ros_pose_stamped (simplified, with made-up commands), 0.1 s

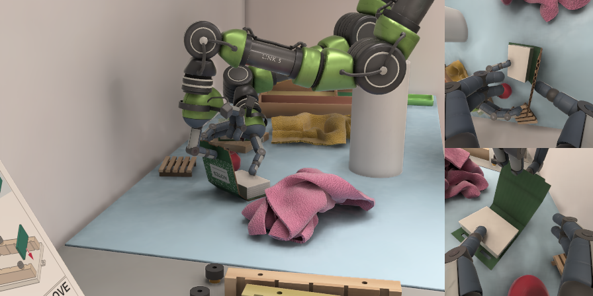R 556 212 67, 30 85 -43, 92 -13 37, 110, tips 0 -64 145, 12 63 147, -12 63 147. L 549 285 111, -36 -37 -86, 60 61 -51, 44, tips 0 32 130, 12 -29 131, -12 -29 130. Base. Camera 372 1554 504, 14 -95 -29, -99 -14 -1
right_pose: {position: {x: 0.5557, y: 0.2120, z: 0.0668}, orientation: {x: -0.573, y: -0.624, z: -0.488, w: 0.211}}
right_gripper: {position: 0.1100}
right_thumb: {thumb_x: 0.0000, thumb_y: -0.0644, thumb_z: 0.1453}
right_index: {index_x: 0.0115, index_y: 0.0628, index_z: 0.1466}
right_middle: {middle_x: -0.0115, middle_y: 0.0626, middle_z: 0.1467}
left_pose: {position: {x: 0.5488, y: 0.2849, z: 0.1114}, orientation: {x: -0.364, y: -0.893, z: 0.247, w: 0.099}}
left_gripper: {position: 0.0437}
left_thumb: {thumb_x: 0.0000, thumb_y: 0.0318, thumb_z: 0.1300}
left_index: {index_x: 0.0115, index_y: -0.0290, index_z: 0.1307}
left_middle: {middle_x: -0.0115, middle_y: -0.0291, middle_z: 0.1302}
base: {forward: 0.0000, left: 0.0000, turn_left: 0.000}

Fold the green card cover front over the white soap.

right_pose: {position: {x: 0.5551, y: 0.2115, z: 0.0598}, orientation: {x: -0.570, y: -0.628, z: -0.491, w: 0.198}}
right_gripper: {position: 0.1126}
right_thumb: {thumb_x: 0.0000, thumb_y: -0.0666, thumb_z: 0.1449}
right_index: {index_x: 0.0115, index_y: 0.0635, index_z: 0.1465}
right_middle: {middle_x: -0.0115, middle_y: 0.0633, middle_z: 0.1465}
left_pose: {position: {x: 0.5097, y: 0.2442, z: 0.1222}, orientation: {x: -0.361, y: -0.879, z: 0.288, w: 0.117}}
left_gripper: {position: 0.0429}
left_thumb: {thumb_x: 0.0000, thumb_y: 0.0308, thumb_z: 0.1297}
left_index: {index_x: 0.0115, index_y: -0.0301, index_z: 0.1306}
left_middle: {middle_x: -0.0115, middle_y: -0.0293, middle_z: 0.1303}
